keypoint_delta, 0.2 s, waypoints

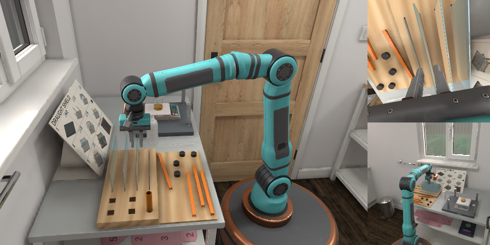R -166 618 897, 0 100 0, -99 0 -11, 22. Base. Camera 1572, 1 50 87, 100 -2 0

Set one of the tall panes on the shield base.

R500500498499501500499500500 B500500500
